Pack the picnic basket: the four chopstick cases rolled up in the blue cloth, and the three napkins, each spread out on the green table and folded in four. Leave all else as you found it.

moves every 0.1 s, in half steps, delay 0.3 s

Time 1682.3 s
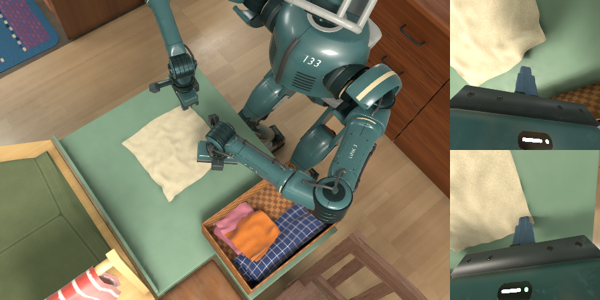C565 R481803429500600500454500589000e459724497 L505794375496600507600504499000e568731329

L506500505507464500500e511498495
L505500504508464499500
L505500504510466500500
L506500505510466500500
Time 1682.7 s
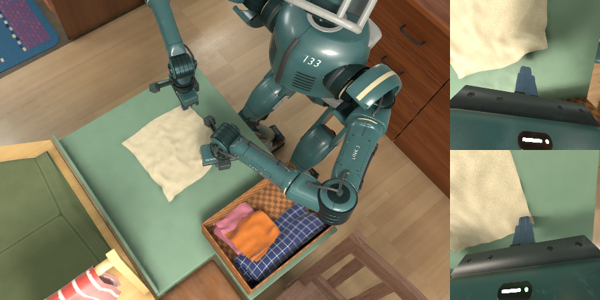C565 R481803429500600500454500589000e459724497 L507794376493599510597504526000e571731327

L505500504508468499500
L503500502507474498500
L502502501506482499500
L502502501504490501500
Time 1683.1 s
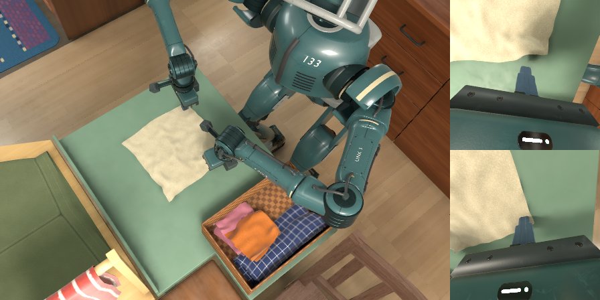C565 R481803429500600500454500589000e459724497 L508794377490598515587502550000e574732326

hold
L500500500500498500500
hold
hold
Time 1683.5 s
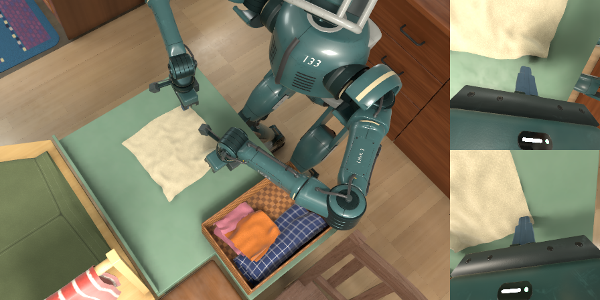C565 R481803429500600500454500589000e459724497 L509794377488598517580499560000e576733325

L499502502498500499500
L496506502497500498500
L492510504495500496500
L489514505494500495500
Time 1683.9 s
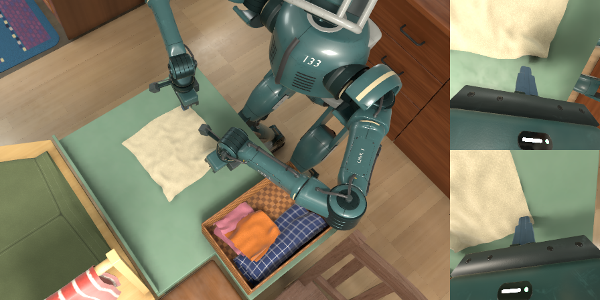C565 R481803429500600500454500589000e459724497 L509794377488598517580499561000e576733325

L485518507492500494500
L484518508490502493500
L485518507490502493500
L488516503492500494500
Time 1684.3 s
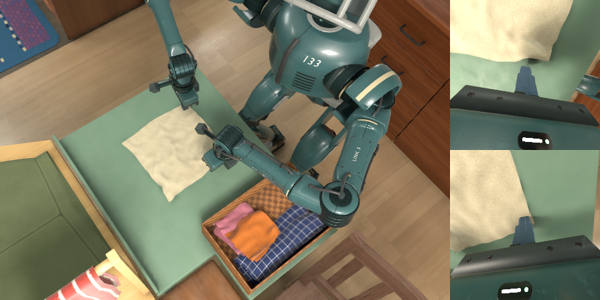C565 R481803429500600500454500589000e459724497 L507797378491599513579499561000e572733326

L492510501e481492513
L494506501497500498500e491494506
Le496500502
L499502502
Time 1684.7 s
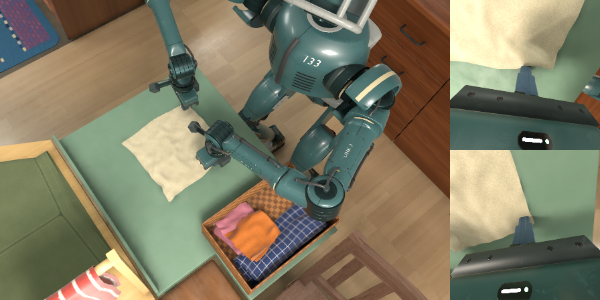C565 R481803429500600500454500589000e459724497 L504800379496600507580499560000e565733330

hold
hold
hold
L500502500
L500506500497500498500
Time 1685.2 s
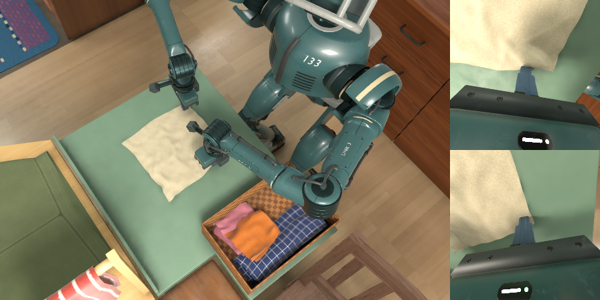C565 R481803429500600500454500589000e459724497 L503801380497600506580499560000e563732331

L500510500495500496500
L499510502494500498500
L499510502494500498500
L497510500495500496500
hold
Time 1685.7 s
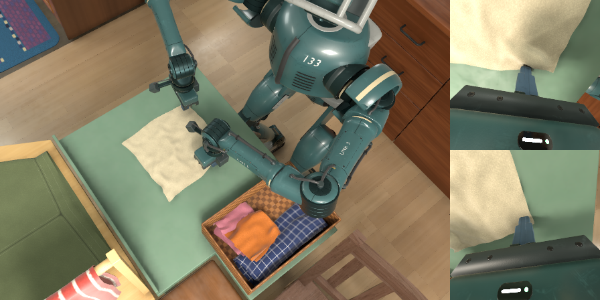C565 R481803429500600500454500589000e459724497 L503802380498600503580499560000e562733332

L500508500
L500508500498500499500
hold
hold
